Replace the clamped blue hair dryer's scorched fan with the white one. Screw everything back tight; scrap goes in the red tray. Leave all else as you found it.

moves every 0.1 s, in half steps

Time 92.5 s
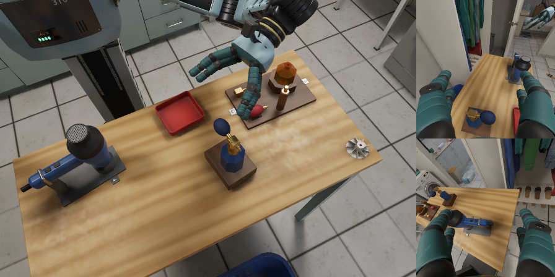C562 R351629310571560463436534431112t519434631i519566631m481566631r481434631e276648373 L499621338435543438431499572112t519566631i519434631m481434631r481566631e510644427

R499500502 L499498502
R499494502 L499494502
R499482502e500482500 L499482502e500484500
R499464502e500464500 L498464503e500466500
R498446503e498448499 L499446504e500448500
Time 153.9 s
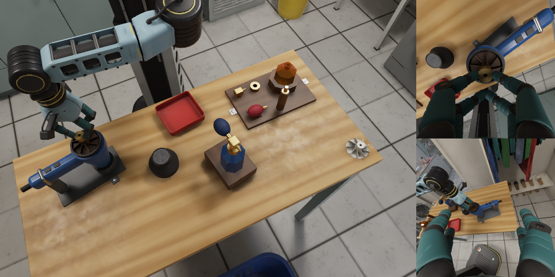C562 R346605364552560439415534461112t519434631i519566631m481566631r481434631e300624450 L410658339500600501400500496019t519517630i519482631m481494627r481505627e479605374

L483498493498354499500
L484498488498354499500
L488498486498354499500
L490498483499354502500
L495498479499354502500
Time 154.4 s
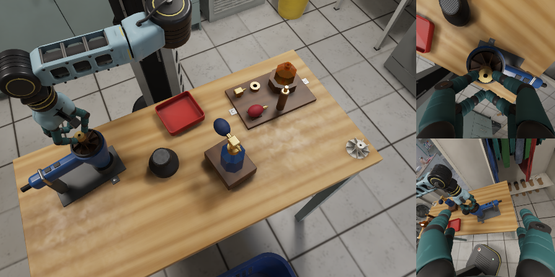C562 R346605364552560439415534461112t519434631i519566631m481566631r481434631e300624450 L406658337500600500454501411018t519517630i519482631m481494627r481505627e473605374

L501498478500354500500
L505498479498354499500
L510498480498354499500
L515498483498354499500
L519498484500354500500
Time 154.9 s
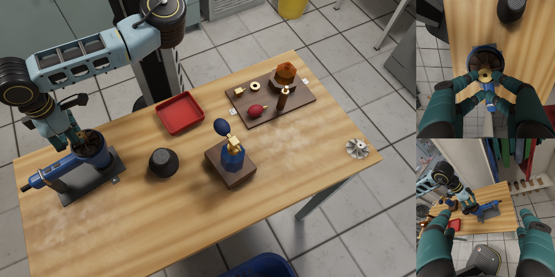C562 R346605364552560439415534461112t519434631i519566631m481566631r481434631e300624450 L407658332500600500554500416018t519517630i519482631m481494627r481505627e471606375

L521498488500354500500
L525498493500354500500e509516501
L524498498500362500500
L517498500500402500500
L512498501500446500500
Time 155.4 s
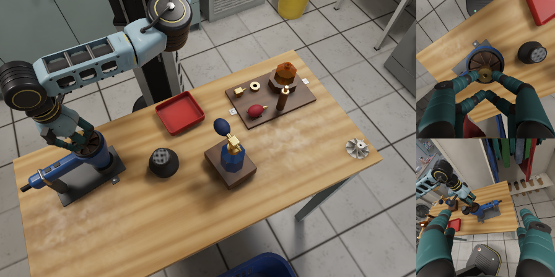C562 R346605364552560439415534460112t519434631i519566631m481566631r481434631e300624450 L411658330500600500600500499018t519516630i519482631m481494627r481505627e473608375

hold
hold
hold
hold
hold
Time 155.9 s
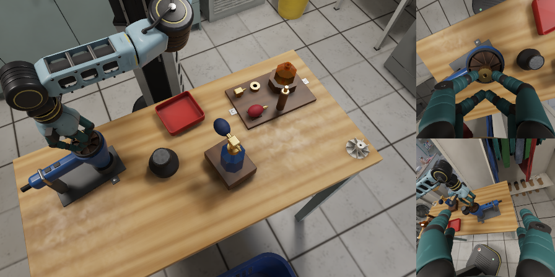C562 R346605364552560439415534460112t519434631i519566631m481566631r481434631e300624450 L411658330500600500600500507018t519517630i519482631m481494627r481505627e473609375

L503494502
L503492502
L503490502
L502492504
L502494504
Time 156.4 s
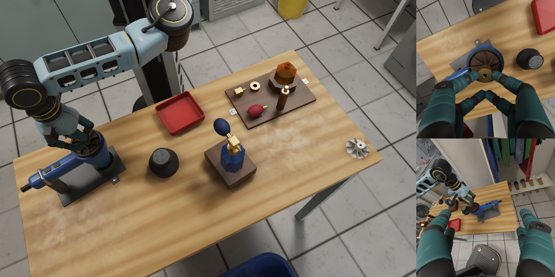C562 R346605364552560439415534460112t519434631i519566631m481566631r481434631e300624450 L411656330500600500600500507018t519517630i519482631m481494627r481505627e473608375

hold
Li500525488
hold
hold
L507480507500504500500
L514464515500510500500
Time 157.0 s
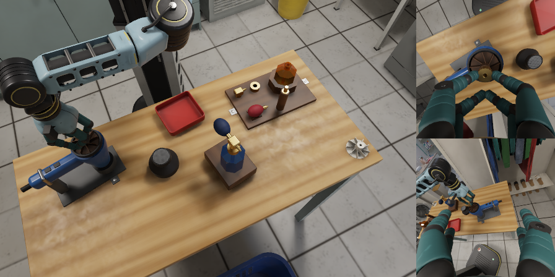C562 R346605364552560439415534460112t519434631i519566631m481566631r481434631e300624450 L411655330500600500600500506018t519517630i519482631m481494627r481505627e473608375

L533462539500522500500
L553474566500534500500
L575490591500550500500
L586504607500562500500
L586534609501572498500
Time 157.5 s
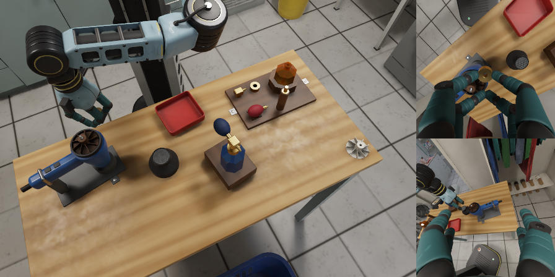C562 R346605364552559439415534460112t519434631i519566631m481566631r481434631e300624450 L423651345499600498597500476018t519517630i519482631m481494627r481505627e490610376

L578566604503578500500
L556602583504580498500
L534630559504582498500
L514646535501578498500
L502648521501574498500
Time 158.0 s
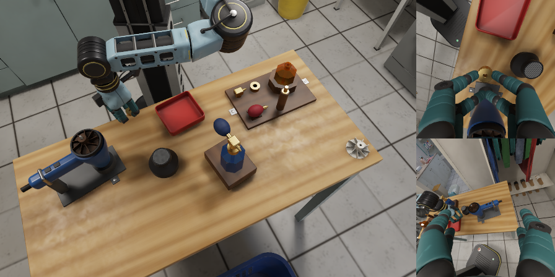C562 R346605364552560439415534460112t519434631i519566631m481566631r481434631e300624450 L432675359500600500569500427018t519517630i519482631m481494627r481505627e505618382

L499638514500564500500
L497626510500554500500
L499606509499538502500
L500590507499524502500
L502568504
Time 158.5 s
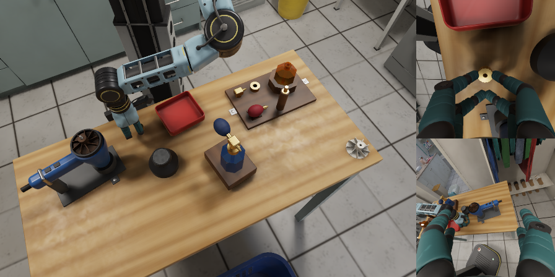C562 R346605364552560439415534461112t519434631i519566631m481566631r481434631e300624450 L431699360500600500543500410018t519517630i519482631m481494627r481505627e502627385

L503550502
L502530501
L502514501
hold
hold
Lt500489496i500519492m500509496r500491496
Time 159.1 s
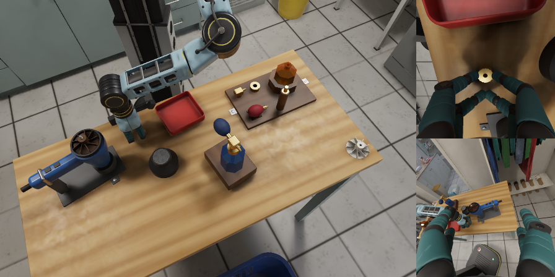C562 R346605364552560439415534460112t519434631i519566631m481566631r481434631e300624450 L431704360500600500542500409019t519517630i519482631m481494627r481506627e501629386

Lt500496499i500507498m500503499r500497499
Lt500501500i500499500m500499500r500501500
Lt500503500i500497500m500497500r500503500
Lt500505500i500495500m500495500r500505500
L503498502t500502500i500499500m500494501r500506501
L503478502500504500500t500505500i500494500m500488502r500512502
L502456501497510500500i500495500m500488502r500512502
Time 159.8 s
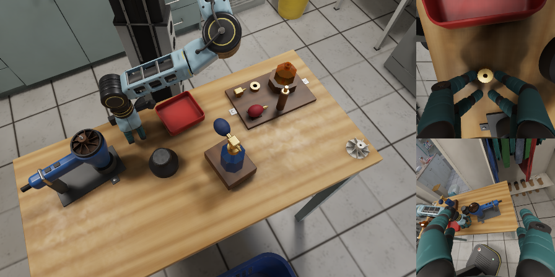C562 R346605364552560439415534460112t519434631i519566631m481566631r481434631e300624450 L431703360500600500541500409029t519522631i519477631m481486628r481513628e501629386

L502428497492536504500i500497500m500490502r500511502
L505408494483564507500m500493502r500507502
L507394490475594507500
L507388487469610505500m500497501
L502386487464620501500r500502500e544428495
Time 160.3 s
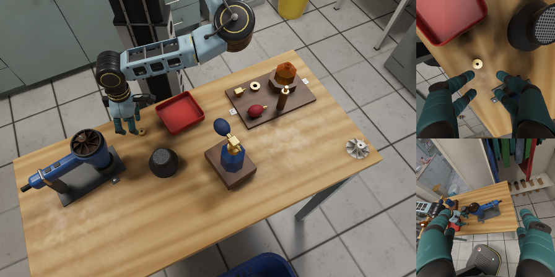C562 R346605364552559439415534460112t519434631i519566631m481566631r481434631e300624450 L432685358493599488497488401035t519525631i519474631m481476631r481524631e509620384

L498388486461622496500r500501500
L490390483457622491500
L484392478455618487500
L472394470451616482500
L464402461446614478500
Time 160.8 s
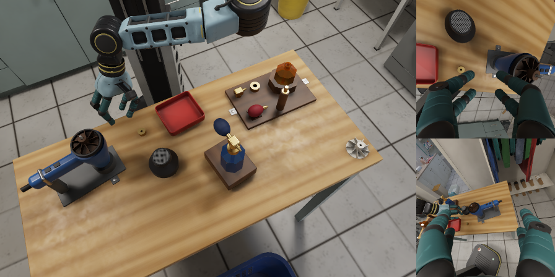C562 R346605364552560439415534460112t519434631i519566631m481566631r481434631e300624450 L429662353481593469423466446035t519525631i519474631m481475631r481525631e515606384

L450418446443612473500
L439434434441610469500e466456478
L432454426442602468500e456462475
L431470428443592466500e449468475
L440488437450578471500
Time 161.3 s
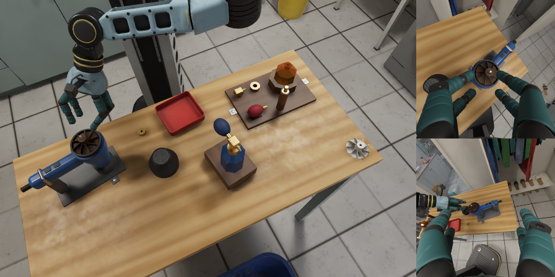C562 R346605364552560439415534461112t519434631i519566631m481566631r481434631e300624450 L416649340470583453406481527035t519525631i519474631m481475631r481525631e508597379

L452502450457560474500
L471506469472538484500
hold
hold
hold
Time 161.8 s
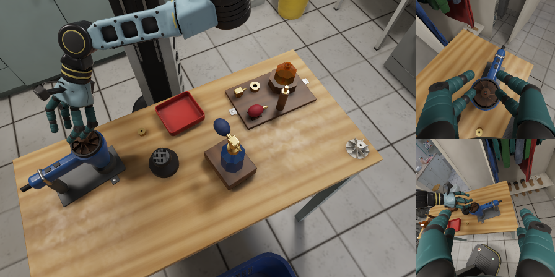C562 R346605364552560439415534461112t519434631i519566631m481566631r481434631e300624450 L409649332465577446416500554035t519525631i519474631m481475631r481525631e503596377

hold
L502500501500500500500
hold
hold
hold
L503516502
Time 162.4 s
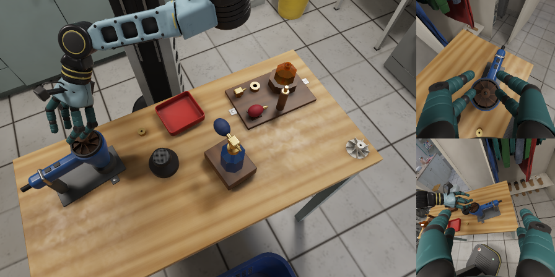C562 R346605364552560439415534461112t519434631i519566631m481566631r481434631e300624450 L409649332465577446416500555035t519525631i519474631m481475631r481525631e503596377

L503532502
L503544502
L502546501
L502540501
L502532504t500495500i500506500m500506500r500495500
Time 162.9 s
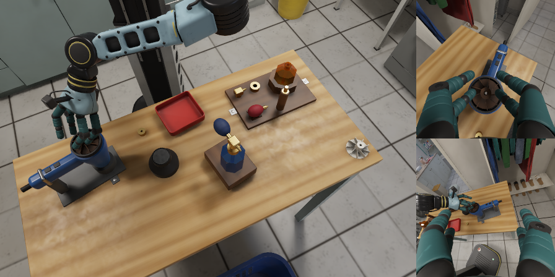C562 R346605364552560439415534461112t519434631i519566631m481566631r481434631e300624450 L409657332465577446416500555035t519525631i519474631m481475631r481525631e502600377

L502520504t500489500i500512500m500512500r500488500
Lt500489500i500512500
Lt500498500i500505499m500505499r500495499
Lt500496498i500508497m500509497r500492497
Lt500494497i500510495m500513495r500488495
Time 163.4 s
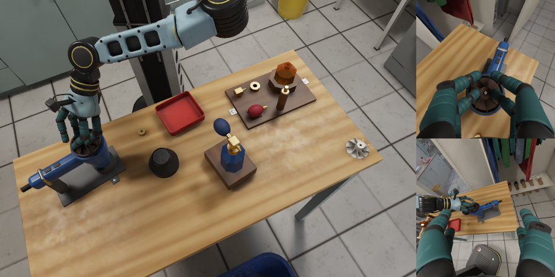C562 R346605364552560439415534460112t519434631i519566631m481566631r481434631e300624450 L409659332465577446416500555013t519516630i519486630m481484631r481517631e502602377

Li500509496
Lt500497499i500505498
hold
hold
L503474502
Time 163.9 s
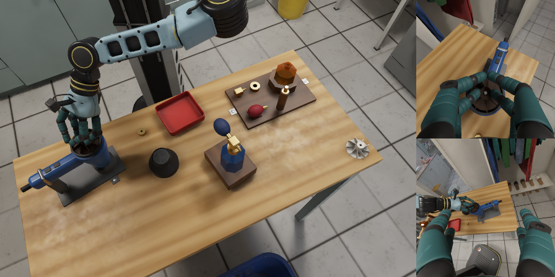C562 R346605364552560439415534460112t519434631i519566631m481566631r481434631e300624450 L409660332465577446416500555000t519510628i519494627m481484631r481516630e502602377

L503448502
L503414502500498500500
L509398509500494500500e506448502
L539420531500476500500e521454508
L574462558500458500500
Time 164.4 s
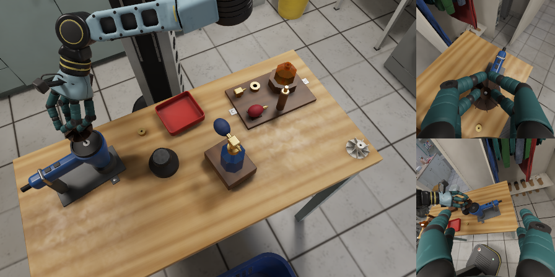C562 R346605364552559439415534460112t519434631i519566631m481566631r481434631e300624450 L412644335469577444413500548000t519510628i519494627m481484631r481516630e504594378

L601516578500440500500
L613552587500430500500
L616576589500424500500
L614584588500422500500
L613586589500420497500
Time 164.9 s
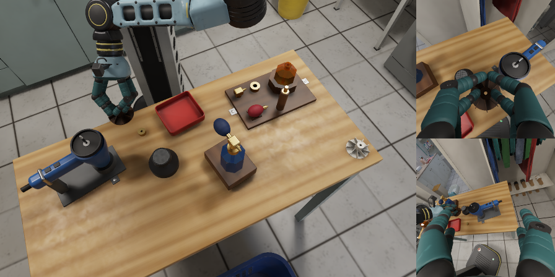C562 R346605364552560439415534460112t519434631i519566631m481566631r481434631e300624450 L435655352498576436400499501000t519510628i519494627m481484631r481516630e511599381

L613588589500418497500e491538499
L612588591500420497500e481512491
L609586589500424497500e475494487
L602582581501430498500e480500490
L592574571501440498500e490520500
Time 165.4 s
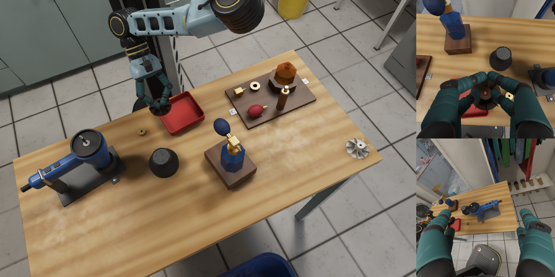C562 R346605364552560439415534460112t519434631i519566631m481566631r481434631e300624450 L458673369531577444413499450000t519510628i519494627m481484631r481516630e509602380

L575570560501450498500
L558562547501462498500
L538542530501476498500
L520522517
hold
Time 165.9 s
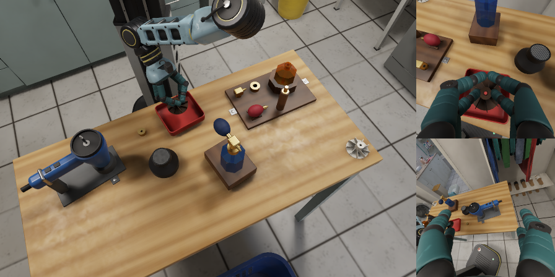C562 R346605364552560439415534460112t519434631i519566631m481566631r481434631e300624450 L467683377543576452426500433000t519510628i519494627m481484631r481516630e509609381

hold
hold
hold
hold
hold
L500500500
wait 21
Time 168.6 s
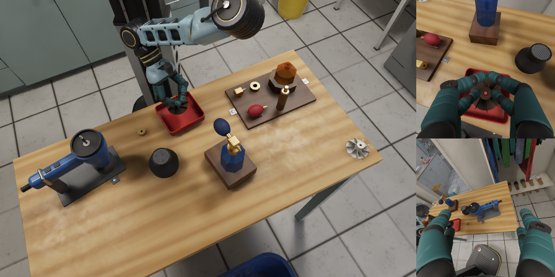C562 R346605364552560439415534460112t519434631i519566631m481566631r481434631e300624450 L467683377543577452426500433000t519510628i519494627m481484631r481516630e509609381

L504522501
L506542502
L506558502
L506560502
L503552502499500502500
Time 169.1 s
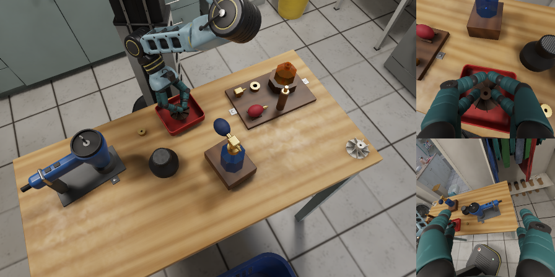C562 R346605364552560439415534461112t519434631i519566631m481566631r481434631e300624450 L468692376544576452426500433000t519510628i519494627m481484631r481516630e508613382

L503542502
L500526503
hold
hold
hold
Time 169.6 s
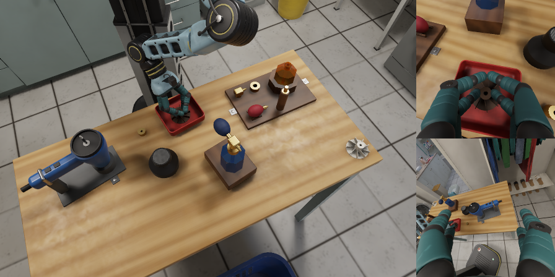C562 R346605364552560439415534460112t519434631i519566631m481566631r481434631e300624450 L468697376543576452426500433000t519510628i519494627m481484631r481516630e506616382

hold
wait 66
Lt500504501i500495501m500506497r500493497
Lt500511502i500487503m500497499r500502499
Lt500514502i500482504m500491500r500509500
Lt500511502i500485503m500491501r500510501
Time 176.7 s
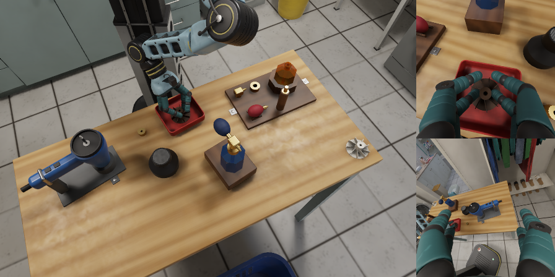C562 R346605364552560439415534460112t519434631i519566631m481566631r481434631e300624450 L468697376543576452426500433019t519519630i519484629m481481630r481519630e506616382

hold
Lr500503501
L502496501
L502476501
L507452500
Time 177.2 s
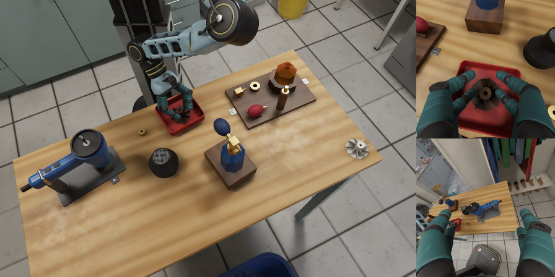C562 R346605364552560439415534460112t519434631i519566631m481566631r481434631e300624450 L468696376543576452426500433034t519525631i519475631m481475631r481526631e507615382

L530432497
L560426492
L599430483
L627438478
L645448477498494499500e645440630
